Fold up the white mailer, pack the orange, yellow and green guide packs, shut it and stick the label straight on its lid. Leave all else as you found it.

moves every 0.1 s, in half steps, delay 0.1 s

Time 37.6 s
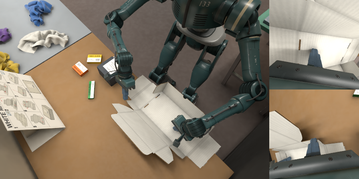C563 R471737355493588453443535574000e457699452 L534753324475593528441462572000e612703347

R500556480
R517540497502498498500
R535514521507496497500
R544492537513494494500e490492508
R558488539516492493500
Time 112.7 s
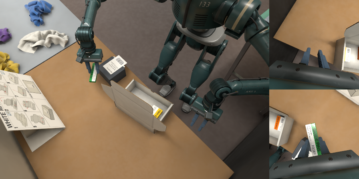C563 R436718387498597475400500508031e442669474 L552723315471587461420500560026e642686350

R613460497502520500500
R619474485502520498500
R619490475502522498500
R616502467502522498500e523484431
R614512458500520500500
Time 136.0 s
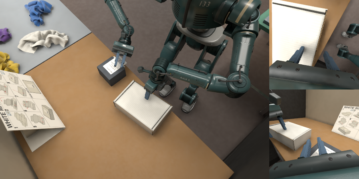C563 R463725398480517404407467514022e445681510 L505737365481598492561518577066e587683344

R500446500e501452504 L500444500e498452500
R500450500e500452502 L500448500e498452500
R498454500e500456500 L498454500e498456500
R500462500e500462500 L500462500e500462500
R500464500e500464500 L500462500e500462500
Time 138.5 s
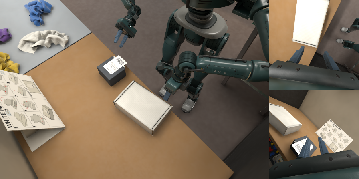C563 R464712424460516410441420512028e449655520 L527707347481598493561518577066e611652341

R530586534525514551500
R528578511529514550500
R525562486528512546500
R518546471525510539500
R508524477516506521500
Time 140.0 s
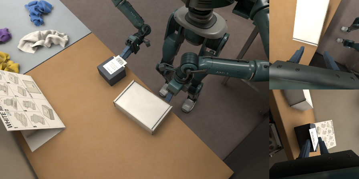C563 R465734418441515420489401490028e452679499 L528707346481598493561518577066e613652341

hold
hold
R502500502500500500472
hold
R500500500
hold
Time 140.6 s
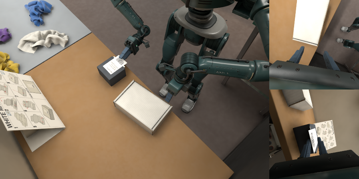C563 R465734416442515420489401490019e452679497 L528707346481598493561518577066e613652341

hold
hold
R500498500
R502484502
R502468502
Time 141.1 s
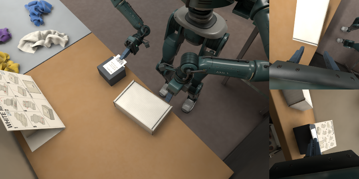C563 R465734416441515420489401490000e452679497 L528707346481598493561518577066e613652341

R498454500
R490444490
R478440478
R467442469e483460505
R463440469e483458503
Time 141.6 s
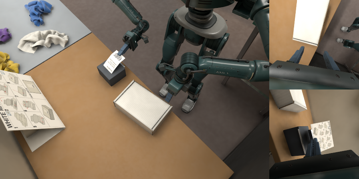C563 R462722414441515420488401490000e449672501 L528707346481598493561518577066e613652341

R470440474e487462506
R481444484
R491452492
R498472498
R500490500
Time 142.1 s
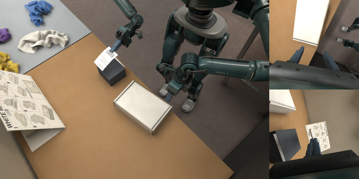C563 R456707409441515420488401490000e446663503 L528707346481598493561518577066e613652341

hold
hold
R523488476499500506500 L478502496502500498489
R549476456496500511500 L457502492502500498475
R585480461496498511500e509546420 L443500489501500496500
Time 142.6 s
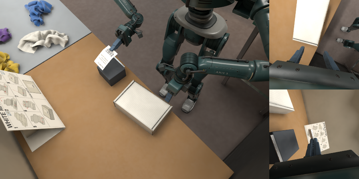C563 R459704406441513420491401490000e446666498 L525707346482598494561517578056e609652341

R612492480498496510500e521556419 L439498489501500496476e435492500
R628504489499492506500e535568419 L438494493503500496500
R623514482500492502500e546570419 L440490493503500496480
R610526457500490498500e550562418 L440492495501500496500
R590534429503488494500e552548418 L438494497501498496480
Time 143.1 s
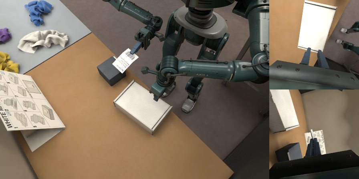C563 R485704400444508417497400492000e453679480 L510707344485599495561513578019e594651342

R561536403503488493500e543528424 L433498500503500496500
R533536386503488493500e535510433 L427502501503500494500
R508532379501488492500e525496440 L420508505503500494500
R494534381501490492500e522492445 L421514508501500494500
R486544402503492494500e522496457 L450512507501500496500
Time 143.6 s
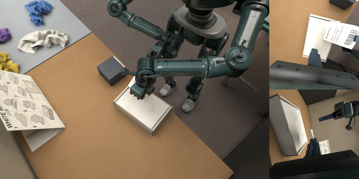C563 R500713375453513413493401489000e464686461 L492706344490599498562508578000e573650349

R485556428e524504470 L481510503
R490560464 L500530498
R498560489500498498500 L502558498
R501550506 L500580500
R502536509 L500588500
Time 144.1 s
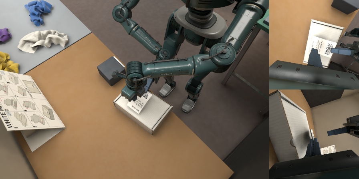C563 R498727359457515411491401488000e470688454 L486714345492600498562507578000e565653354

R505520507 L500582498
R502508502 L500568498
L500548500
L500532500
L500520500
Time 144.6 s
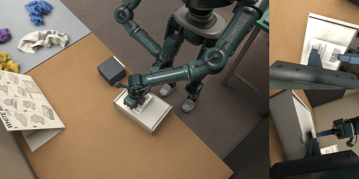C563 R498732360457515411491401488000e472691455 L485733345492600498562506578000e563663358

L500516500
hold
L500510500
hold
hold
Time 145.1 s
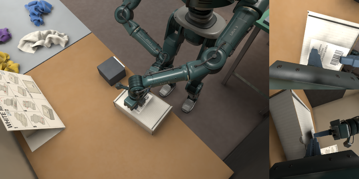C563 R498732360457515411491401488000e472691455 L485735345492600498562507578000e562664359

R500500500500500500514 L500508500
hold
R500498500 L500506500
R503496505 L500504500
R513492517
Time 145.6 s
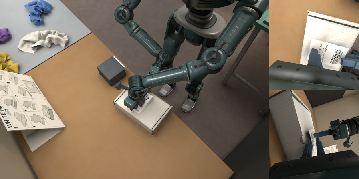C563 R498732360457515411491401488014e472691455 L485735345492600498562507578000e562664359

R524490533e496502509
R521488549e491502517
R511488561e480500529 L502502500
R482486574e463492548 L506492509
R453482579e448478563 L515482519e524486478
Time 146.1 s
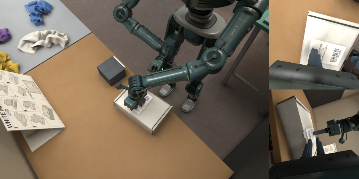C563 R503729370457515411491401488014e470691459 L485735345492600498562507578000e563664359

R440482572e445470567 L523484529
R444486559e455472559 L527498531
R467492535 L520516526
R488496512 L510520512
L503514505
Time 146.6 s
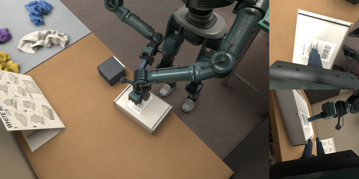C563 R491725387457515411490401488014e458685474 L491734351491600498562507578000e569664354

L502504502
L508490510
L516480521
L523484529
L526498533
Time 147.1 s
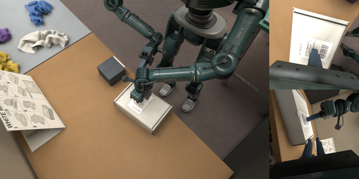C563 R491725387457515411490401488014e458685474 L493734354491600498562507578000e572664353

L520514526
L510520514
L503516505
hold
hold
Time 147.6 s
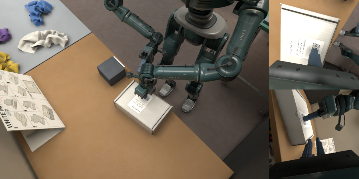C563 R491725387457515411490401488014e458685474 L497736359491600498562507578000e575665352

R493492507500500500505 L502472500
R487484514500500500512 L504442501
R483478517 L517418495e519458477
R480478519500500500507 L538416491500500500520e538454470
R480476521 L565428480
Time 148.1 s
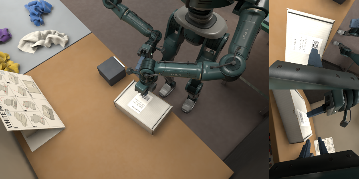C563 R488722389457515411490401488026e455683477 L498726359491600498562507578000e577661349

R480474521500500500507 L584446473500500498532
R480474521 L595456471
R478474520500500500507 L595458469500500500528
R478474520 L598460467
R480474521500500500507 L597462469502500500521
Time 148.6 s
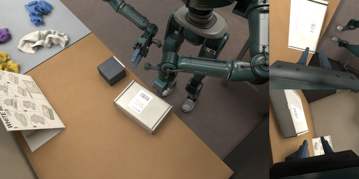C563 R483715395457515411490401488047e451677484 L520710352491600497562507578039e599653341

R480476521 L587466471
R480476521500500500506e487474524 L571472477500500498500e571476503
R480478519e488472520 L541482485
R485480516e492478519 L515494495
R490488508e497490514
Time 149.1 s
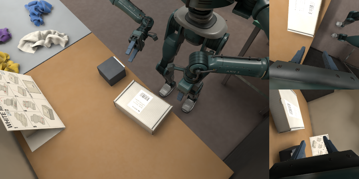C563 R478709400457515411490401488060e447670491 L540702345491600498562507578060e620647341

hold
hold
hold
hold
hold
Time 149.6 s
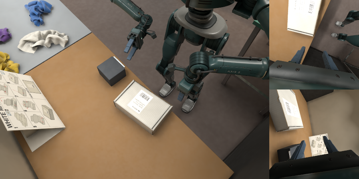C563 R476707401457515411490401488060e447668493 L540702345492600498562507578060e620647341

hold
hold
hold
hold
hold
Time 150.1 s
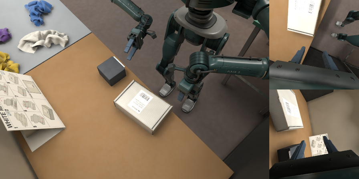C563 R476707401457515411490401488060e447669493 L540702345492600498562507578060e620647341

done
